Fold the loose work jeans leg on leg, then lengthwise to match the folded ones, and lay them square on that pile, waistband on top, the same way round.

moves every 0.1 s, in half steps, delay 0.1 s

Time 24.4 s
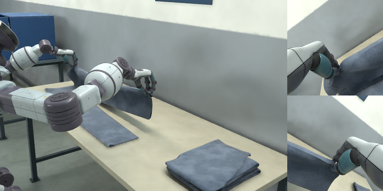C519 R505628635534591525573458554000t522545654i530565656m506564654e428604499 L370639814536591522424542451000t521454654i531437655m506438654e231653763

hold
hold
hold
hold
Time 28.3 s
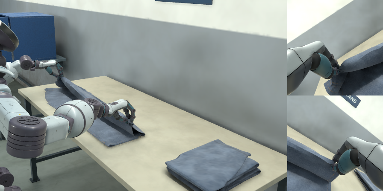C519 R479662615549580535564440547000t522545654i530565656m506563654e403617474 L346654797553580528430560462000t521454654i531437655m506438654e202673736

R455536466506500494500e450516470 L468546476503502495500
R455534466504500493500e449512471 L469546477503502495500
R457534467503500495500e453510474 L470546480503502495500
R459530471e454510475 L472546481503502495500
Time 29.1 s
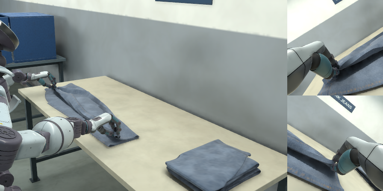C519 R462674603554575539560434544000t522545654i530565656m506563654e385623464 L336672789559575530433566466000t521454654i531437655m506438654e192686713

R484512487500500500500 L490522493
R491506492 L495512497
hold
R498502499
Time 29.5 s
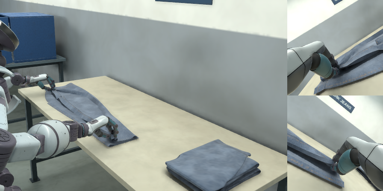C519 R460676601554574539560433544000t522545654i530565656m506563654e381623462 L334676787560574529433567467000t521454654i531437655m506438654e190686709

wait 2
R498500499499500502500 L495500497
R497500498498498503500 L490500493500502500500
R496500495497498505500 L485500490499504502500
R494498494496500507500 L483498489
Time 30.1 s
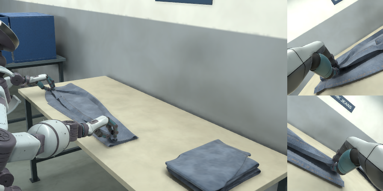C519 R459677601553575539561434545000t522545654i530565656m506563654e380623462 L333676787560575529433567467000t521454654i531437655m506438654e189686709

R494498494494500508500 L482498488501502503500
R493498496494500508500 L482500488499502504500
R496498495494500506500 L485498490498502503500
R496500495495500504500 L487500491499502502500
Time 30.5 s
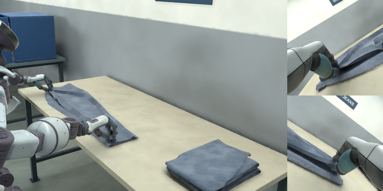C519 R458677600549579537564439547000t522545654i530565656m506563654e379621461 L330676784559576528431565468000t521454654i531437655m506438654e185682707

hold
hold
hold
hold
R499496497499502502500t503531487i499478490m501494495 L496496499t503470487i498520491m500506496
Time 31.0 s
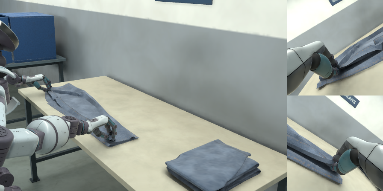C519 R458677599547581535565441548000t522545654i530565656m506563654e379620461 L328676783559576527430565468000t521454654i531437655m506438654e183681706

R499492497t501512495i500497498m500507499 L494492498t501489495i499501498m499493499
R499492497498500503500t500489499i501515500m500522501 L493492496t501512499i500481500m500483500
R501492496t499479500i502521500m500517500 L493492496t501521500i501475500m500479501
R501492496498500503500t499476501i500521500m500518501 L495492497t500524501i500475499m500483501
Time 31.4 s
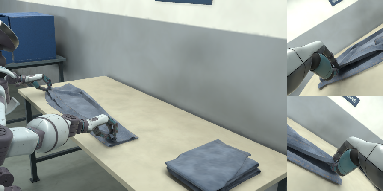C519 R458675599546582534566443549013t522542652i530573656m506578654e379619461 L327675783559576527430565468010t522457652i530427655m506426653e183681705

R499492497498500503500t499488500i500513498 L495492497t500512501i500488500m500488501
R501492498498500503500t500497500i500504498 L495494497t500503500
R501494498498500503500i500501499m500501500 L495494497i500501500
hold
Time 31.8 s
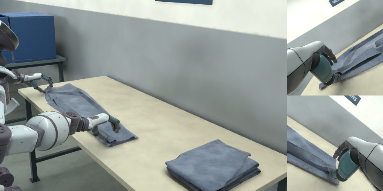C519 R458674598544583533567445549045t521525653i530590654m506590655e379617461 L326673782559576527430565468044t522474653i530409655m506410655e182680705

R500498500
hold
Ri500499500
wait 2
L502500501
L502500504 B499500500
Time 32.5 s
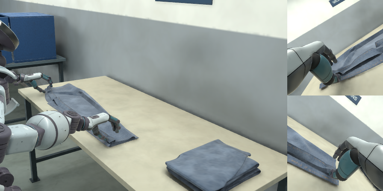C519 R458674598544584532568446550044t521525653i530590654m506590655e379617461 L326673782559576527430565468044t522474653i530410654m506410655e182680705

R502500504 L504500505 B498500500
R504498505 L505500503 B496500500
R507498507 L508500506 B495500500
R510500507 L510500507 B493500500
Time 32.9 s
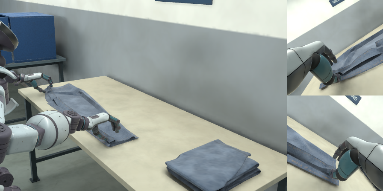C519 R458673598544584532568446550044t521525653i530590654m506590655e379617461 L326673782559576527430564468044t522474653i530410654m506410655e182680705

R513500509 L513498509 B492500500
R514500512 L513498509 B491500500
R516500513 L514498512 B490500500
R517500514 L517502514 B489500500
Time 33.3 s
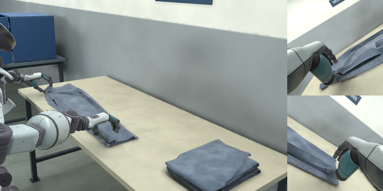C519 R457673598544584532568446550044t521525653i530590654m506590655e380617460 L326673782559576527430564468044t522474653i530410654m506410655e181680706

R519500515 L519502515 B488500500
R521500516 L521500516 B488500500
R521500516 L522498517 B487500500
R522500517 L524498518 B485500500
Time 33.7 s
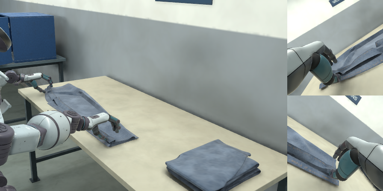C519 R458673598544584532568446550044t521525653i530590654m506590655e381617460 L326673782559576527430564468044t522474653i530410654m506410655e180680708

R524498518 L524500518 B484500500
R526498519 L524498518 B484500500
R526500519 L526500519 B484500500
R527502520 L526502522 B483500500
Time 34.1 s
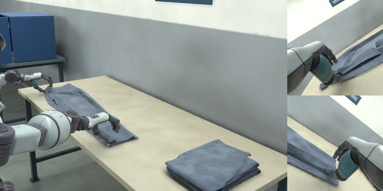C519 R458673598544584532568446550044t521525653i530590654m506590655e383617459 L326673782559576527430564468044t522474653i530410654m506410655e179679710

R527500520 L527500520 B483500500
R527498520 L527498520 B483500500
R529498521 L529498521 B482500500
R528500523 L529502521 B482500500
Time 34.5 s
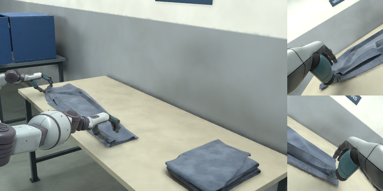C519 R458673598544584532568446550044t521525653i530590654m506590655e383617459 L326673782559577527430564468044t522474653i530410654m506410655e178678712

R529500521 L527500520 B482500500
R527500520 L527498520 B483500500
R527500520 L526500522500500500500 B483500500
R527500520 L526502522 B483500500
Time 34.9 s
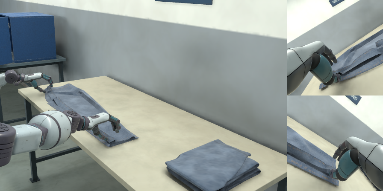C519 R458674598544584532568446550044t521525653i530590654m506590655e384617459 L326673782559577527430564468044t522474653i530410654m506410655e177678713

R527498520 L526500519e526502519 B483500500
R526498519 L524498518e527504518 B484500500
R524498518 L524500518 B485500500
R524500518 L524502518 B485500500
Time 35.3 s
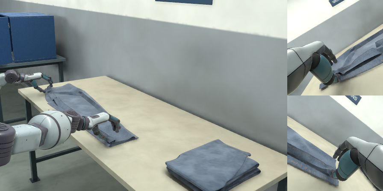C519 R458673598544584532568446550044t521525653i530590654m506590655e383617459 L326673782558577526430564468044t522474653i530410654m506410655e176677714

R522500517 L522500517 B486500500
R522500514 L521500516 B487500500
R519500515 L519498515 B488500500
R517500514 L517502514 B489500500
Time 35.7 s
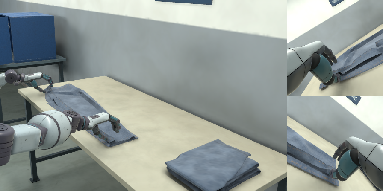C519 R458673598544584532568446550044t521525653i530590654m506590655e383617459 L326673782559577526430564468044t522474653i530410654m506410655e176677714

R516500513 L516500513 B490500500
R514500512 L515500510 B491500500
R512500510 L513500509 B492500500
R510500507e510492507 L510502507 B493500500
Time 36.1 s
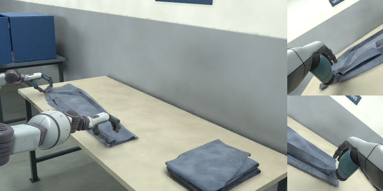C519 R458674598544584532568446550044t521525653i530590654m506590655e382617460 L326673782559577527430564468044t522474653i530410654m506410655e176677714

R508500506 L507500507 B495500500
R507498504 L506498506 B496500500
R504502505 L505500503
B498500500
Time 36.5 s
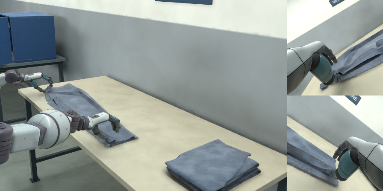C519 R458673598544584532568445550044t521525653i530590654m506590655e382616460 L326673782559577527430564468044t522474653i530410654m506410655e176677713

hold
hold
hold
hold
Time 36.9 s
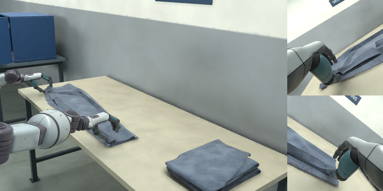C519 R458673598544584532568445550044t521525653i530590654m506590655e382616460 L326673782559577527430564468044t522474653i530410654m506410655e176677713

R500492500499500502500t500502500i500499500m500498500 L504488493498498503500t500498500i500502500m500502500
R497482501497500505500t500501500i500501500m500499500 L507472486496496509500t500497500m500501500
R494474501496500507500t500509499i500496500m500497499 L512456474493494514500t501488498i500507499m500504499
R493470503494500508500t500501500i500500501m500498500 L518454469491492518500t500499500i500501500m500502500
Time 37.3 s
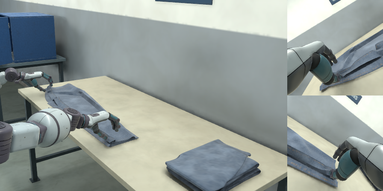C519 R457671598542585531569448550042t522527653i530589654m506589655e381616460 L327669780555579526428561466040t522472653i530412654m506411655e178677714

R496472507492500509500t500501500i500500501m500499500 L528464461491492518500t500495499i500504499m500503499
R496480509491500511500t501509499i500494499m500496500 L535478458491494518500t499504501i500498500m500500501
R495488511490500512500t500500501i500498499m501500500 L539488452491494518500i500498501
R494492513491500513500m500501500 L544488448491494518500m500499500
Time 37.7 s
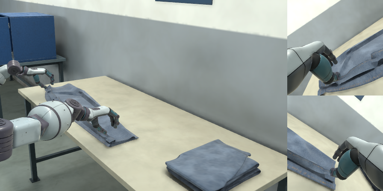C519 R456666600536590526572455553031t522534652i530585654m506585654e383614461 L332663772543587523423548458034t522468653i530415654m506414655e186675720

R493492517492500512500 L546490444491492518500
R493494522492500512500t500498500i500501501 L549492444491492518500
R492496523491500511500 L550496442489494517500
R489496524491500511500 L550496442490494515500
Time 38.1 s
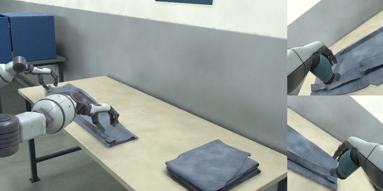C519 R454665603528594521576465555037t521530654i530587655m506587654e386612465 L342662759530594518420535451037t521470653i530413655m506413654e201675726

R489498524492500512500 L547496443490494515500
R489498524492500512500 L546498442491494513500
R491502525491500511500 L546504444492496512500
R490506527491500511500e524480533 L545508446493496510500
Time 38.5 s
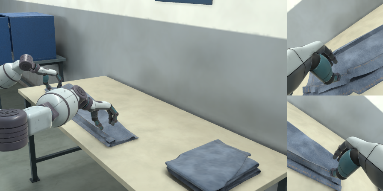C519 R452665608520597515578475557037t521530653i530587655m506587654e391610471 L351662747520597513420524445037t521470653i530413655m506413654e219676728

R488510526493500510500 L542512451493496510500
R489508524493500510500 L538512453494496508500
R491510518494500508500 L530512462496496507500
R492508516497500505500 L521508471497498505500
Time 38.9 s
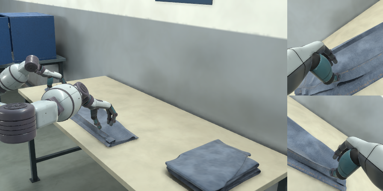C519 R449667613513599510580484558037t521530653i530587655m506587654e395607478 L359664737513599509420516442037t521470653i530413655m506413654e233678728

R494504508498500503500 L512504486
R498500503 L503500495499500502500
L500500500
hold
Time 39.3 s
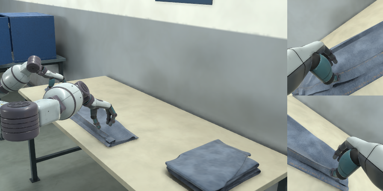C519 R448668614511599508580486559037t521530653i530587655m506587654e397606481 L361665734511599508420514441037t521470653i530413655m506413654e238679727

R500502500 L500502500
R500508500 L500510500
R498516499499500502500 L498518499
R498524499 L498526499499500502500
R497530498499500502500 L497530501498500503500
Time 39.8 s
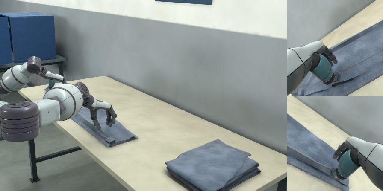C519 R448669614511599508580487559037t521530653i530587655m506587654e397607481 L361667734511599508420513441037t521470653i530413655m506413654e238680727

R497530498499500502500 L500532500
R497528498496500502500 L498530499499500502500
R498526499 L498528499499500502500
R498522499499500502500 L498522499
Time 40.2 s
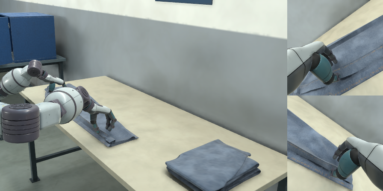C519 R447675614509599507580489559037t521530653i530587655m506587654e397608481 L361674734509599507420511441037t521470653i530413655m506413654e236682725

R499512497e501496503 L500514500
hold
R500498500
hold
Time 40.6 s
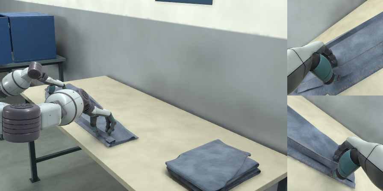C519 R447678613508599506580490559037t521530653i530587655m506587654e398608482 L360677734509599506420511441037t521470653i530413655m506413654e235683725

Rt500503500i500497500m500499500 Lt500498500i500503499m500501500
Rt500506500i500493500m500495500 Lt500495500i500507499m500504500
Li500506500
Rt500505500i500493500m500495500 Lt500496500m500504500
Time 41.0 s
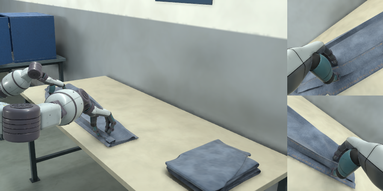C519 R447678613508599506580490559029t522533653i530582655m506584654e398608482 L360677734509599506420511441031t521468653i530418654m506415654e235683725

Rt500505500i500493500m500495500 Lt500497500i500504500m500504500
Ri500493500m500495500 Lt500497500i500505500m500504500
Rt500505500i500493499m500495500 Lt500496500i500505500m500504500
Rt500505500i500493499m500495500 Lt500496500i500505500m500504500
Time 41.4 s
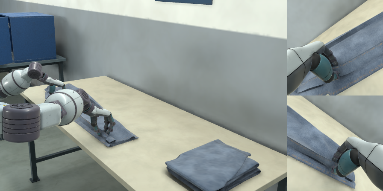C519 R447678613508599506580490559017t522539654i530574655m506578654e398608482 L360677734509599506420511441022t522464653i530423655m506420654e235683725

Rt500505500i500494500m500495500 Lt500496500i500505500m500504500
Rt500505500i500495500m500495500 Lt500496500i500505500m500504500
Rt499505500i500495500m500495500 Lt500496500i500505500m500504500
Rt499506500i500494500m500495500 Lt499496500i500506500m500505500
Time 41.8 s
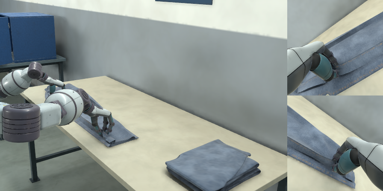C519 R447678613508599506580490559004t522545654i530567655m506572655e398608482 L360677734509599506420511441012t522459653i530429655m506425654e235683725

Rt500506499i500494499m500495500 Lt499496500i500506500m500505500
Rt500508499m500495500 Lt499496500i500506500m500505500
Rt500504499i500497499m500494500 Lt500496500i500507499m500505500
Rm500494500 Lt500495500m500505500
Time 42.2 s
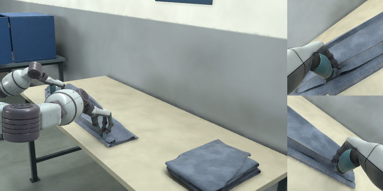C519 R447678613508599506580490559000t521546655i530566656m506567655e398608482 L360677734509599506420511441002t521455653i530434656m506431655e235683725

Rt501511497i499492498m500497499 Lt500494500m500505500
Rt502524492i499484494m501495496 Lt500498500m500505500
Rt504536486i498477490m501491494 Lt501491498i499507498m500502499
Rt504539483i498474488m501489493 Lt502478492i499515494m500506496
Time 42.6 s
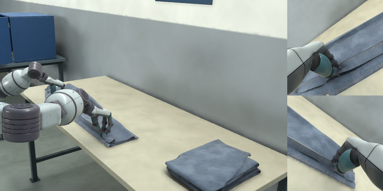C519 R447678613508599506580490559000t522546655i531565656m506564655e398608482 L360676734509599506420511441000t521455655i530436655m506436655e235683725

R499500502m501490494 L500502500t504467486i498523490m501510494
Rm501491495 Lt505464484i498525488m501511494
Lm501510495
hold
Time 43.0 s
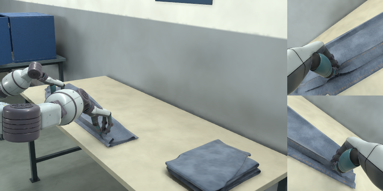C519 R447678613508599506580490559000t522548654i531565656m506563653e398608482 L360677734509599506420511441000t520452654i531437655m506437654e235683725

Lt505466485i497524489
R498498499501500498500 L498498499501500498500
R497494498503500495500 L495494497503500495500
R496490495507500490500 L492490494506500492500
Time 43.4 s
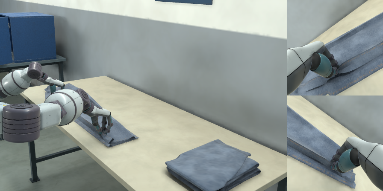C519 R447678613509599507580489559000t522548654i531565656m506563653e397608482 L360676734509599507420512441000t520452654i531438655m506437654e235683725

R493486493509500487500 L488486492509500487500
R491486492513500484500 L485484490513500484500
R488488492514500483500 L483486489514500483500
R488492492514500483500 L483488489514500483500
